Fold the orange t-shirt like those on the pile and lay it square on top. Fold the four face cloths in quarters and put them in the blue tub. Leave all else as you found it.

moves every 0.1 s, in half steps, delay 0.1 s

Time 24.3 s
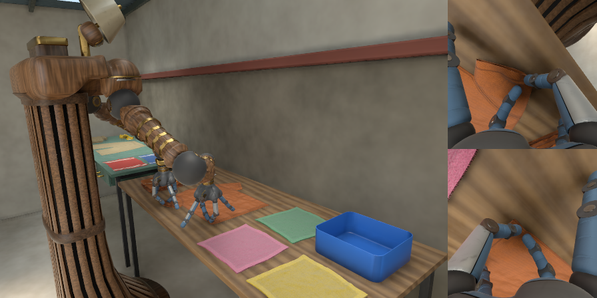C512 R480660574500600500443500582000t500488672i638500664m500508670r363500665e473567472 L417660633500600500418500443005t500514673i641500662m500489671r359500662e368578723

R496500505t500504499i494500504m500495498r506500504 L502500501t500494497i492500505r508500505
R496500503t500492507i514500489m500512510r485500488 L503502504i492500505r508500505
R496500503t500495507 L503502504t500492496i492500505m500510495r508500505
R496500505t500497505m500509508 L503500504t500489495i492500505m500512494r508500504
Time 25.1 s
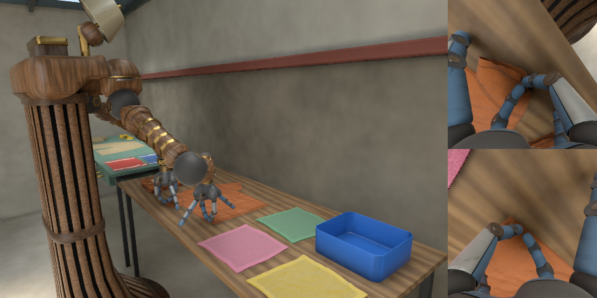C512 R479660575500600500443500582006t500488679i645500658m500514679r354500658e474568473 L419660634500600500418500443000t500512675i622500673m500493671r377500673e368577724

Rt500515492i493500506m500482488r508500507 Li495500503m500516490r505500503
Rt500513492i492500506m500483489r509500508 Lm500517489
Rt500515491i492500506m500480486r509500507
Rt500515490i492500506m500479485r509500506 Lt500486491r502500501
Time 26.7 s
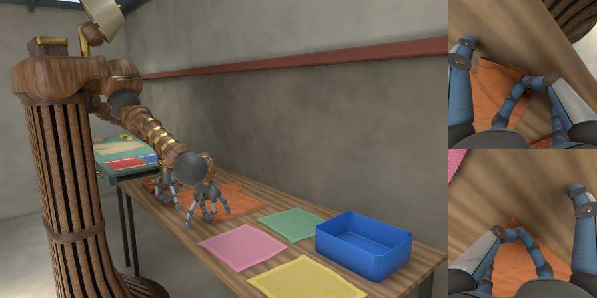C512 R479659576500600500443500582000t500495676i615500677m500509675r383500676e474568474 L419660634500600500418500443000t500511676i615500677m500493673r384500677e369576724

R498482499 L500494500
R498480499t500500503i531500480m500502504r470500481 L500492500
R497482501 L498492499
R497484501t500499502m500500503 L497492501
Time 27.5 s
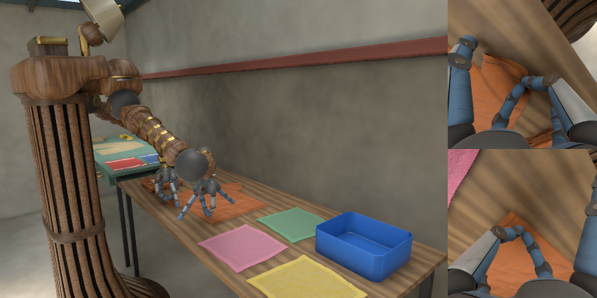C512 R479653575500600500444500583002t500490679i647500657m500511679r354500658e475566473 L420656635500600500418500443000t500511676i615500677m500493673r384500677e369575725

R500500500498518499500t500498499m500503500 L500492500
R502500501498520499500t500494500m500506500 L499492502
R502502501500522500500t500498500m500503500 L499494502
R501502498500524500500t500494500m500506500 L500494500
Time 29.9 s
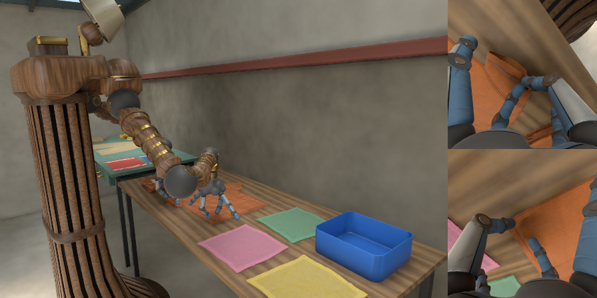C512 R484654576499600500564501577045t500468679i646500658m500532679r354500658e465580474 L420653635500600500418500443000t500511676i615500677m500493673r384500677e369574725

R500500500501522498500e504496500
R500500500500520500500e513486500
R502502501500518500500e511488501
R500502500500516500500
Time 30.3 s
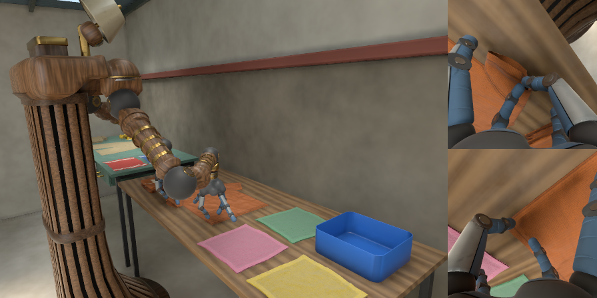C512 R485654576500600500576500565045t500468679i646500658m500532679r354500658e465580474 L420653635500600500418500443000t500511676i615500677m500493673r384500677e369574725

R498500499500512500500
R498500499500508500500
R500500500
hold
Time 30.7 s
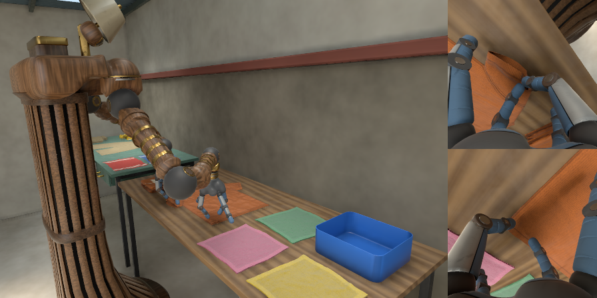C512 R485654576500600500582500557045t500468679i646500658m500532679r354500658e465580474 L420653635500600500418500443000t500511676i615500677m500493673r384500677e369574725

hold
R498504499
R501506498
R504508497
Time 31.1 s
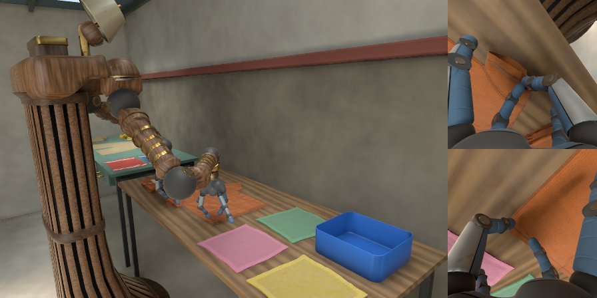C512 R486654576500600500582500557045t500468679i646500658m500532679r354500658e465580474 L420653635500600500418500443000t500511676i615500677m500493673r384500677e369574725

R504508497
R502510496
R502512496
R502512496
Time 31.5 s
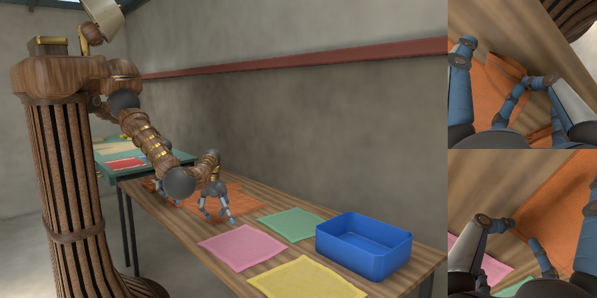C512 R487656575499600500582500557045t500468679i646500658m500532679r354500658e464580474 L420653635500600500418500443000t500511676i615500677m500493673r384500677e369574725

R501512498
R498512499
R497510501
R498508499
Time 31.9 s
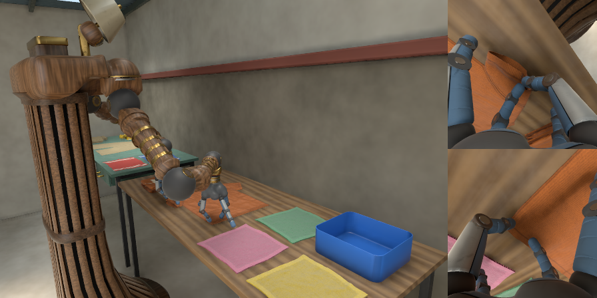C512 R487659575499600500582501557045t500468679i646500658m500532679r354500658e464581474 L420653635500600500418500443000t500511676i615500677m500493673r384500677e369574725

R498508499
hold
hold
R500506500t500502500m500498500
R502506501t500506498i499500501m500492497r501500501
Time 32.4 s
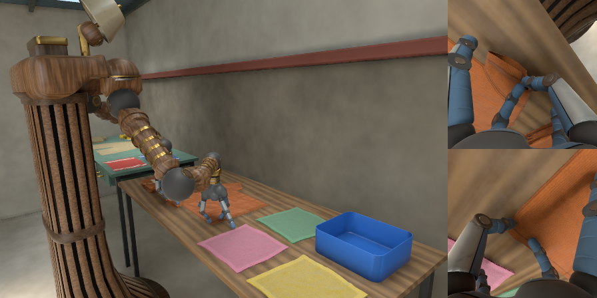C512 R487660575500600500582500557044t500468679i646500658m500532678r354500658e463581474 L420653635500600500418500443000t500511676i615500677m500493673r384500677e369574725

R503504504t500513494i495500504m500481491r505500504
R503504504t500519490i491500507m500473485r509500507
R504502502i492500507m500478488r508500507
R502500501t500509496i492500506m500488494r508500506
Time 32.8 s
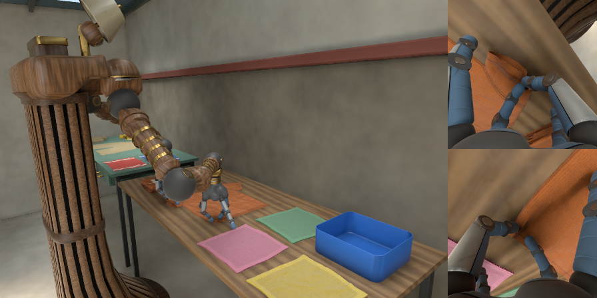C512 R488660575499600500582500557015t500481673i641500662m500515671r359500662e464582475 L420653635500600500418500443000t500511676i615500677m500493673r384500677e369574725

R501500503i492500506m500496500r508500506
R503500504t500504499i492500506r508500506
R503500504t500506498i492500505m500494498r508500505
R501500503t500510497i493500504m500491498r506500504
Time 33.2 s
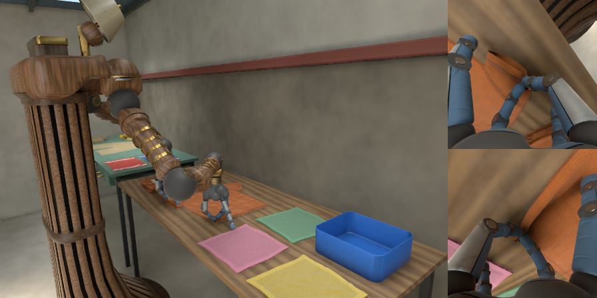C512 R489660576499600500582500557000t500486672i632500669m500505667r368500669e465582475 L420653635500600500418500443000t500511676i615500677m500493673r384500677e369574725

R501500503t500512496i497500502m500490497r502500501
R504500502t500514495i496500502m500488496r503500502
R504502502t500516493i495500502m500487494
R501502503i497500501m500486493
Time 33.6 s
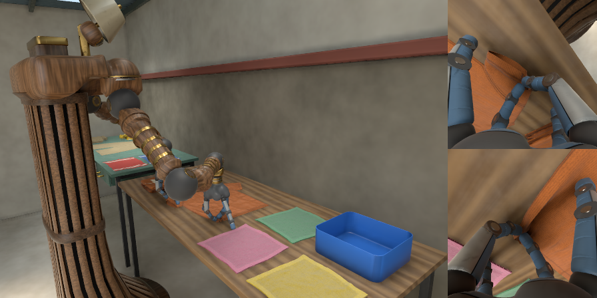C512 R490660577499600500582500557000t500487676i626500672m500505670r373500672e465582476 L420653635500600500418500443000t500511676i615500677m500493673r384500677e369574725

R501500503t500517491i496500502m500483491r501500500
R502502501i495500502m500483490
R502502501t500516491m500484490
Rt500515491m500485490r503500501
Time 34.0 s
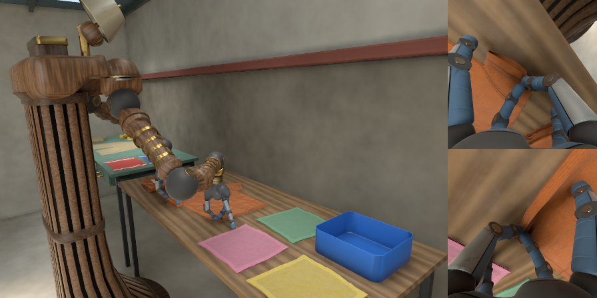C512 R490660577499600500582500557000t500488678i620500675m500506674r376500674e466582477 L420653635500600500418500443000t500511676i615500677m500493673r384500677e369574725

Rt500517489i498500501m500482487r504500502
Rm500481486r505500502
Rt500518488m500480486r505500502
hold
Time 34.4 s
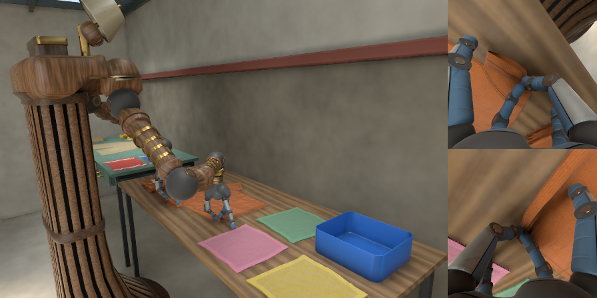C512 R491660577499600500582500557000t500489678i616500677m500506674r379500675e466582477 L420653635500600500418500443000t500511676i615500677m500493673r384500677e369574725

Rr503500501
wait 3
R498502499500498500500 L499494502
R498500499500494500500 L501486503
R498498499501492498500 L505482504
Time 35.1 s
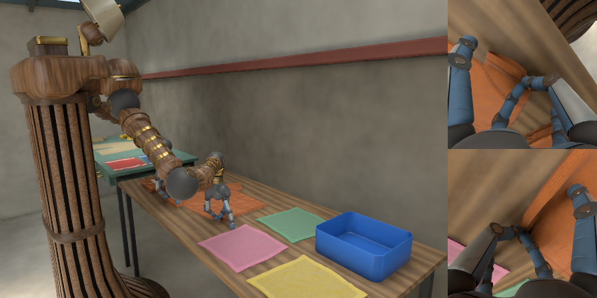C512 R491660577499600500582501557000t500489678i616500677m500506674r384500677e466582477 L420652635500600500418500443000t500511676i615500677m500493673r385500677e369573725

R498496499501492498500 L505480504
R497494501500492500500 L505480504
R497494501500492500500 L506478505
R499494502500492500500 L510476507e510480507
